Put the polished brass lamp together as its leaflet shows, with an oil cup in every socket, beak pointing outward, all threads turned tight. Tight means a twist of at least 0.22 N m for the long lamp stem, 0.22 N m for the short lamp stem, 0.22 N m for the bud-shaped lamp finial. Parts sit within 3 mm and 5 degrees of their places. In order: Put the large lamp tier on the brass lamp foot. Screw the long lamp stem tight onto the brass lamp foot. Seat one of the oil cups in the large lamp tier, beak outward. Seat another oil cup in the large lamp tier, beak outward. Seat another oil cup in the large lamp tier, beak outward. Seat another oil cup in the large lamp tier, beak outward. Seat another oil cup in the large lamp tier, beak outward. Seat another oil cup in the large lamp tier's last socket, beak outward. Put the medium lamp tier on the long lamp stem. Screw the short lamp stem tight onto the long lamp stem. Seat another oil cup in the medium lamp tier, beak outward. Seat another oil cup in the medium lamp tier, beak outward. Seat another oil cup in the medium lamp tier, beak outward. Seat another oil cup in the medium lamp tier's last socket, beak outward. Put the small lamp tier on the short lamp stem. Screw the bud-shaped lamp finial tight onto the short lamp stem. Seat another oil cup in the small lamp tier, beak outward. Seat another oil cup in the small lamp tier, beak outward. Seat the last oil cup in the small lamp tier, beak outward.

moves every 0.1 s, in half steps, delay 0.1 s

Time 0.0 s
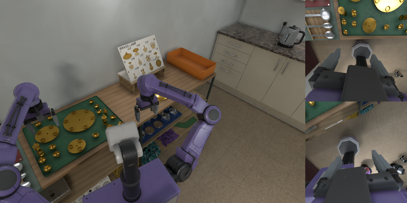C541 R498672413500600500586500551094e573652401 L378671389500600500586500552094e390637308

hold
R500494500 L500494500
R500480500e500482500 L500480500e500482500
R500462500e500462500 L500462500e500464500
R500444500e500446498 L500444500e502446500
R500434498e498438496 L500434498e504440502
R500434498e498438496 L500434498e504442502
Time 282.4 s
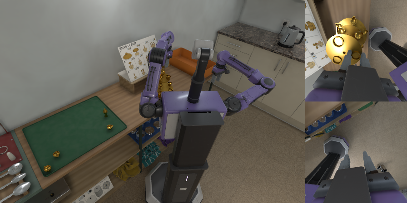C541 R631702542500600499588500548042e684663479 L529677552500600500549500413029e511615470

L502514498e490502503
L502520498e486502505
L502520498e484502507
L500516498
L500510498
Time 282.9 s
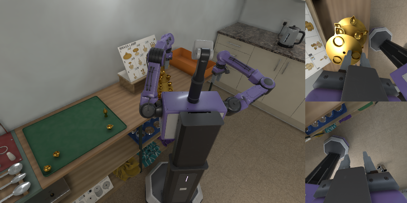C541 R631702542500600499588500548042e684664479 L530681552500600500549500413029e509615471

L502506498
hold
hold
hold
L502508498
L502518498
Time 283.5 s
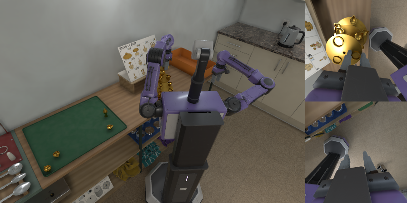C541 R631702542500600499588500548042e684664479 L530682552500600500549500413029e508615471

L502526498
L502524498
L502516498
L502506498500500500500
hold
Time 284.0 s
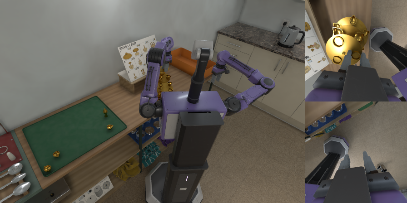C541 R631702542500600499588500548042e684664479 L530686552500600500549500413029e509616472

hold
L502500498498500498511
hold
L502496498
L500492500
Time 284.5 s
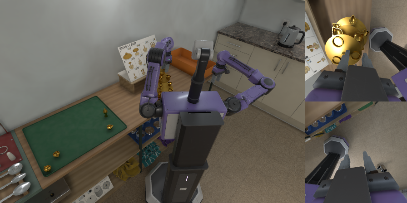C541 R631702542500600500588500548042e684664479 L530686552500600500549500413040e509616472

L498478500
L494466500
L474462506498496500500
L449468514498490500509
L407482523500478500500
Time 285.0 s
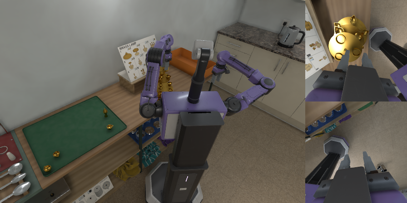C541 R631702541500600500588500548042e684664479 L527681553500600499551499414048e507616472

L372496529500468500506
L346508527500458500500
L333518522500450500500
L328526510500442500500
L328532500500436500500
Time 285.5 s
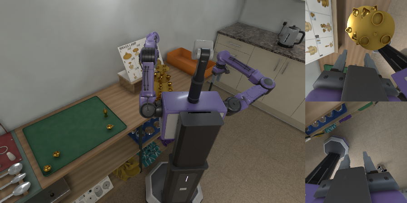C541 R631702542500600500588500548042e684664479 L502681557501600499570499429054e498616474

L331538486500430500500
L334544474500426502500
L339548457500422502500e465498488
L344552443500418502500
L353556428500418502500
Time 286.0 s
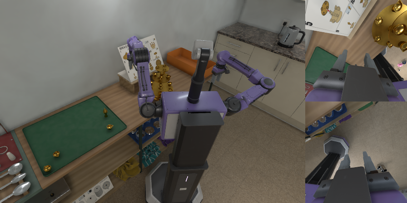C541 R631702542500600499588500548042e684664479 L465691552502600500597498477054e486617473

L362558416500418502500
L373562401500420500500
L382564388500422500500
L393566379500426500500
L405568370500432502500
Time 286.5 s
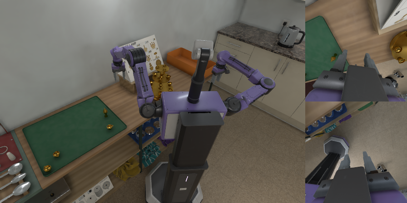C541 R631702542500600499588500548042e684664479 L439703532502600501595498532054e481615467

L414568364500436502500
L424570359498442502500e486492475
L434572358498446500500e495496492
L442576360498452500500e501504512
L453576375500458500500e493508515
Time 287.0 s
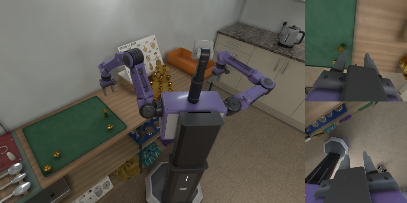C541 R631702542500600499588500548042e684663479 L425716507501600501577498564054e478614463

L464572394500466502500
L477562427500478502500
L487552457498488502500
L495536480
L500518494498498500500
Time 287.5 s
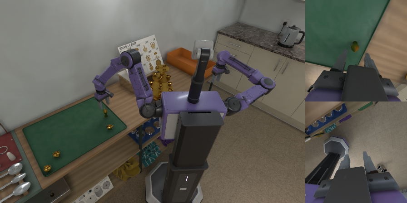C541 R631702541500600500588500548042e684663479 L419730490500600501563499578054e474616465

hold
hold
L500500500
hold
hold
hold
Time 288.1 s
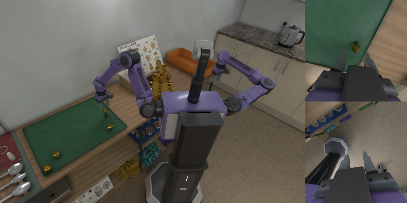C541 R631702542500600500588500548042e684663479 L419731490501600501563499578054e473617465

L500502500
hold
hold
hold
L500518500
L500538500498500502500
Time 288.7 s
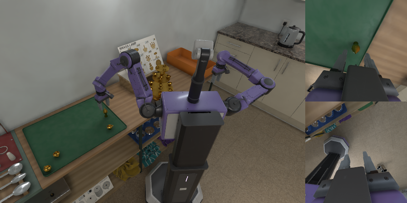C541 R631702542500600500588500548042e684663479 L419731490501600501563499578054e473617465

L500558500
L500568502
L500572502
L500568500
L500556500
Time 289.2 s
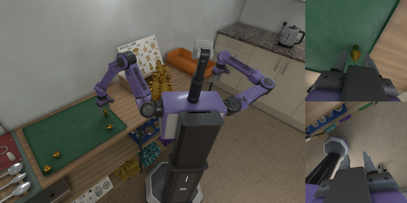C541 R631702542500600500588500548042e684663479 L419744490500600500563500578054e466623470

L500542498
L500526500
L500514500502502500474
hold
L500502500
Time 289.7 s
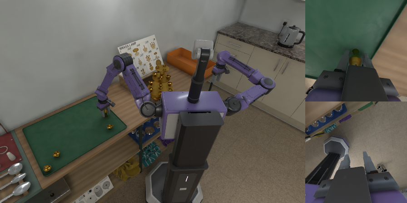C541 R631702542500600499588500548042e684663479 L419750490500600500563500578033e462626471

L500502500500500500500
hold
L500502500500500500493
L500502500500500500504
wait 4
L500482500
L504462504
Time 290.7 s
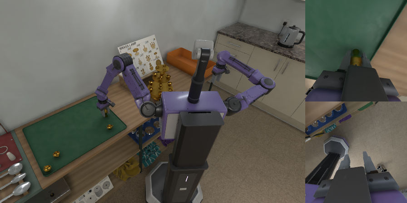C541 R631702542500600500588500548042e684663479 L419750490500600500563500578033e462626471

L516436521
L535418538
L557402562
L574394579
L585392592
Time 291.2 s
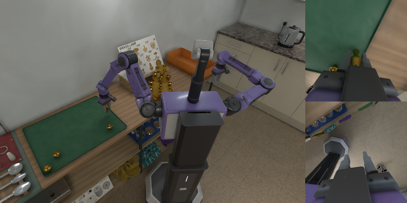C541 R631702542500600500588500548042e684663479 L423739495500600500563500578033e472620470

L593394596
L599396595
L603398595
L607400593e594492491
L609400591e586496492
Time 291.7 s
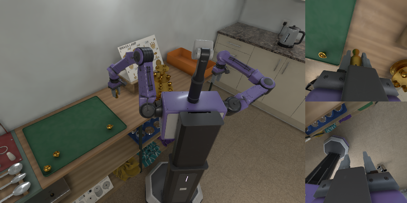C541 R631702542500600499588500548042e684663479 L443716515499600500563500578033e497613469

L613402588e578500493
L616404586500498500500e566502491
L620408584e558504492
L624410581e546504495
L628412579500500498500e524500494
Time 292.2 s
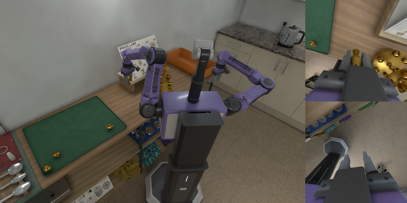C541 R631702542500600499588500548042e684663479 L465697533499600500563501578033e511613467

L632416577e506498496
L635418573e490498501
L637420568e487502509
L641422566e483506519
L645426562e490514531
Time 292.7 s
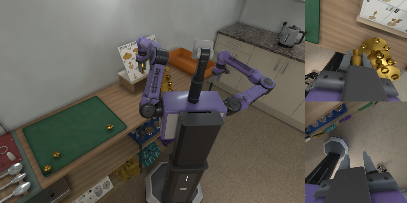C541 R631702542500600499588500548042e684663479 L492681548499600499563501578033e511614468

L646436558e495522540
L640448552e505528548
L623474543e505530546
L599500533e507526540
L562522520e498518526
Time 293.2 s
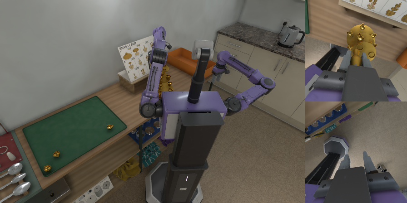C541 R631702542500600500588500548042e684663479 L519671559499600499563501578033e512619476

L533532510e489508515
L510526503e486502507
Le490500503
hold
hold
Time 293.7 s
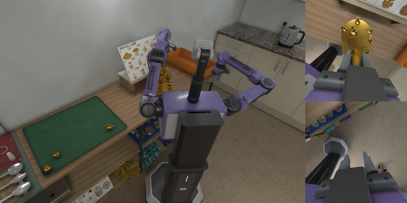C541 R631702542500600499588500548042e684663479 L525676561500600500563500578033e510620478

hold
L500498498
L500500498
L500506498
L502514496
L502520496
L502520496
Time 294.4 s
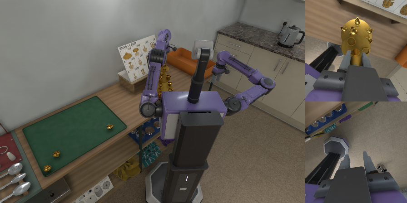C541 R631702542500600499588500548042e684663479 L525677561500600500563500578033e510620478

L500516498
L500512498
hold
hold
hold
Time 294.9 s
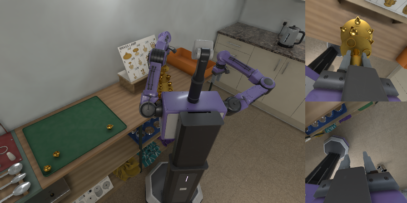C541 R631702542500600499588500548042e684663479 L525680560500600500563500578033e511620478

L502500498500522500500
L502500498500548500500
L502502498500584500500
L502502498500612500500
L502502498500632500500
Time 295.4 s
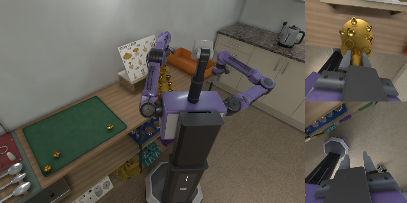C541 R631702542500600499588500548042e684663479 L525680560500600500586500551033e508620478

L502502498500640500500
L502502498500642500500
L502502498500642500500
L502502498500642500500
L502502498500644500500
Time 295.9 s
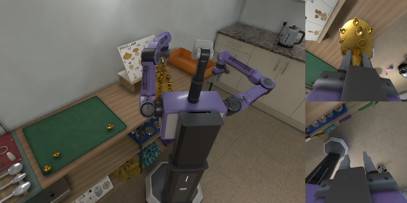C541 R631702542500600499588500548042e684664479 L525680560500600501591500458033e499620480

L502502498500644500500
L502502498500644500500e449522522
L502502498500642500500
L502502498500642500500
L502502498500642500500
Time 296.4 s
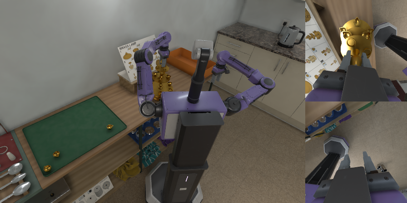C541 R631702542500600499588500548042e684664479 L525680560500600500515500401033e489624484

L502502498500644500500
L502502498500644500500e460534525
L502502498500642500500
L502502498500642500500
L502502498500642500500
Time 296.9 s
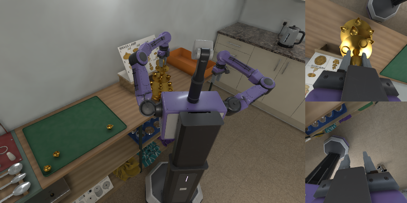C541 R631702542500600499588500548042e684663479 L525680560500600500426500432033e482630488

L502502498500642500500
L502502498500642500500e474542526
L502502498498644500500
L502502498500644500500
L502502498500644500500
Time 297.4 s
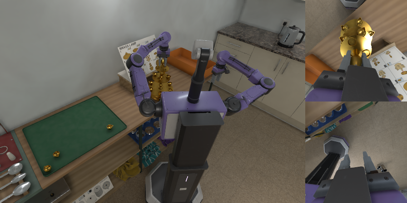C541 R631702542500600499588500548042e684663479 L525680560500600500403500524033e477638493

L502502498500638500500e486544523
L502502498500620500500
L502502498500596500500
L502502498500562500500
hold
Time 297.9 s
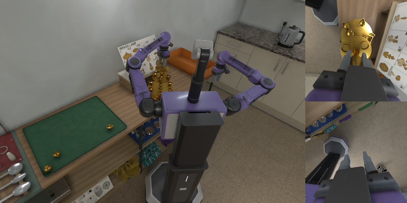C541 R631702542500600499588500548042e684664479 L525680560500600500447500585033e475645496

hold
hold
hold
L500498498
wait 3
L502500498500478500511
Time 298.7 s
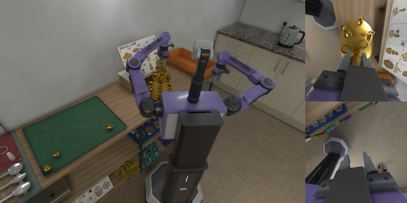C541 R631702542500600499588500548042e684664479 L525680560500600500452500588033e475645496

L502502498500452500500
L502502498500414502500
L502502500500384500500
L500502500500366500500e515462481
L500500500502358500500
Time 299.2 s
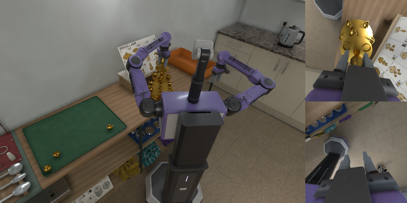C541 R631702542500600499588500548042e684664479 L525681560500600499412500548044e476640494

L500500500502354500500
L500498500500354500500e521462478
L500498500500354500500
L500498500500354500500
L498500500500354500500
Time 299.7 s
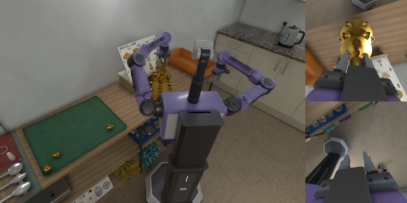C541 R631702542500600499588500548042e684663479 L526681560500600499413500451044e481632489

L498500500500354500500
L498498500500354500500e533470480
L500498500500354500500
L500498500500354500500
L500500500500354500500
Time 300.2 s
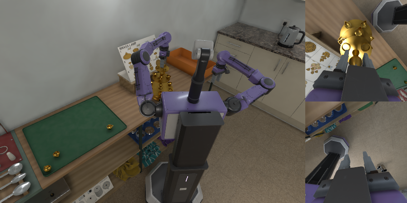C541 R631702542500600499588500548042e684664479 L525681560500600499486500401044e486627486

L500500500500354500500
L500500500500354500500
L500498500500354500500
L498500500500354500500e545484483
L500498500500354500500
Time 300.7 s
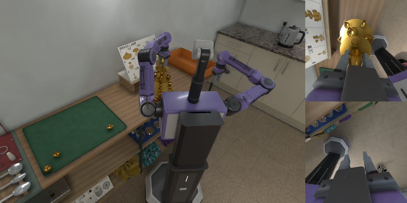C541 R631702542500600499588500548042e684663479 L526681560501600500577499436044e496622482

L498500500500354500500
L500500500500354500500
L500500500500354500500
L500498500500354500500
L500500498500358500500
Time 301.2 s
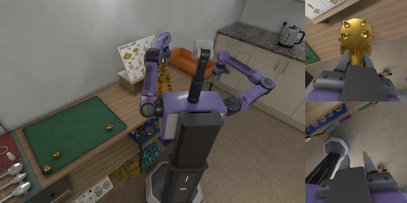C541 R631702542500600499588500548042e684663479 L525681560500600500591500541044e507620478

L500498500500378500500
L500500500500402500500e518502495
L498500500500434500500
L498500500500462500485e490500501
L498500500500502500500
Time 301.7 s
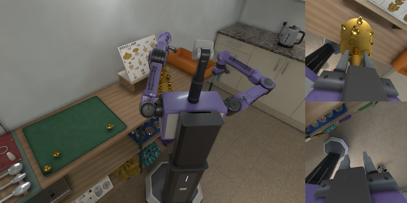C541 R631702542500600499588500548042e684664479 L526681560500600500549500587043e512620477

L500500500500540500500
L500500500500582500493
L500500500500614500500
L500500500500636500504
L500500500500644500500
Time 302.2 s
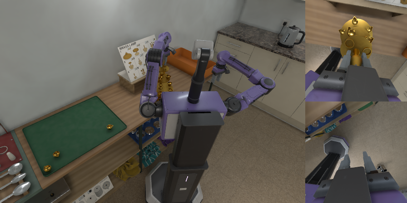C541 R631702542500600500588500548042e684664479 L525681560500600500586500552033e506620479

L500500500500646500500
L502500500498648500500
L502500500498648500500
L502500500498648500500
L502500500500648500500e447520522
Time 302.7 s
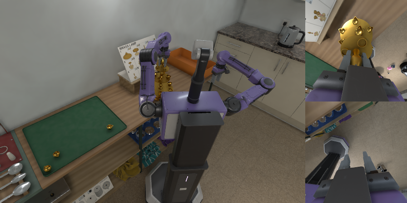C541 R631702542500600500588500548042e684664479 L525681560500600500589500454033e496621481

L504500500500648500500
L504500500500648500500
L504500500500648500500
L504500500500648500500
L506500500498648500500e460536525
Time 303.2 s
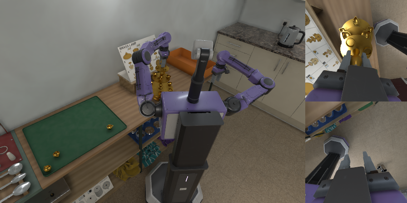C541 R631702542500600499588500548042e684664479 L525681560500600500507500400033e487626485

L506500498498648500500
L506500498498648500500
L506500498498648498500
L506500498498648500500
L504500496498648500500e472542524
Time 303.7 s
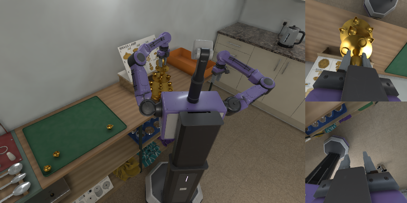C541 R631702542500600499588500548042e684664479 L525681561500600500418500443033e480633490

L504500496500648500500
L504500496500648500500
L504500496500648500500
L504500496500648500500e486546523
L504500496498644500500
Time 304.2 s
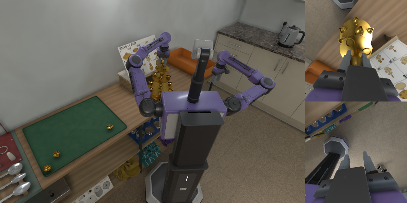C541 R631702542500600499588500548042e684663479 L525681561499600500405499531033e476640494

L502500496498624500500
L502500496498600500500
L502500496500562500500
hold
L502500498500512500500
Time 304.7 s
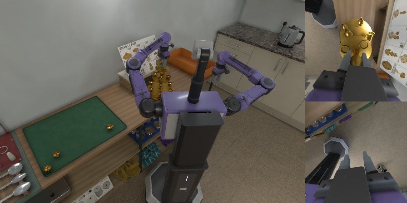C541 R631702542500600499588500548042e684664479 L525681561499600500450499586033e474647497

hold
hold
hold
L502500498500478498511
L502500496498450498500
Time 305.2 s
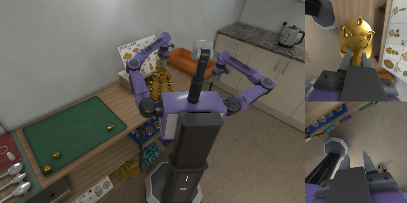C541 R631702542500600499588500548042e684664479 L525681560500600500451500587042e474647497

L500500498498414498500e503478490
L500500498500384500500
L498498500500366500500
L500498500500358500500e511460479
L500498500500356500500
